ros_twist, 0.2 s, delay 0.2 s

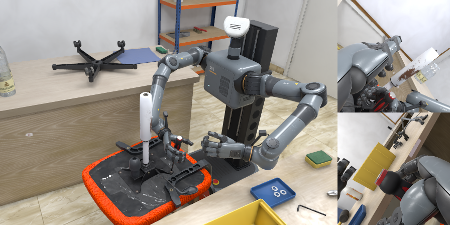R 530 285 809, -55 84 -2, 83 54 -8, 62, tips 17 8 124, 27 86 125, 6 86 124, -16 86 121. L 481 379 929, 2 -100 -1, -100 -2 -1, 0, tips 66 -95 80, 27 -81 105, 6 -85 111, -16 -79 105. Camera 1092 1025 1584, -45 -71 -54, -86 52 3

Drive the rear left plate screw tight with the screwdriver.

right_twist: {linear: {x: -0.016, y: -0.086, z: 0.009}, angular: {x: 0.07, y: 0.05, z: 0.00}}
right_gripper: {position: 0.062}
right_thumb: {thumb_x: 0.000, thumb_y: 0.000, thumb_z: 0.000}
right_index: {index_x: 0.000, index_y: 0.000, index_z: 0.000}
right_middle: {middle_x: 0.000, middle_y: 0.000, middle_z: 0.000}
right_ring: {ring_x: 0.000, ring_y: 0.000, ring_z: 0.000}
left_twist: {linear: {x: 0.000, y: 0.000, z: 0.000}, angular: {x: 0.00, y: 0.00, z: 0.00}}
left_gripper: {position: 0.000}
left_thumb: {thumb_x: 0.000, thumb_y: 0.000, thumb_z: 0.000}
left_index: {index_x: 0.000, index_y: 0.000, index_z: 0.000}
left_middle: {middle_x: 0.000, middle_y: 0.000, middle_z: 0.000}
left_ring: {ring_x: 0.000, ring_y: 0.000, ring_z: 0.000}
